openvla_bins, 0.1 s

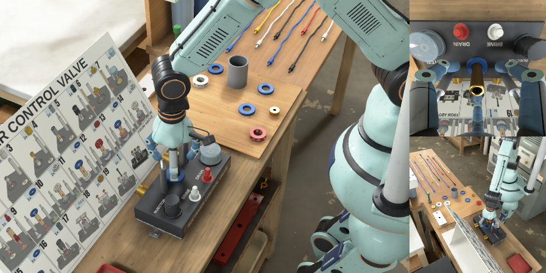R -72 61 1308, -1 71 70, -84 37 -39, 70, tips 0 -44 145, 37 21 144, -37 21 144. Base. Camera 1067, 1 -71 -71

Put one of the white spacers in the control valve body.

130 118 122 128 129 129 125 128 128 128 128 128 128 128 128 128 128 128 128
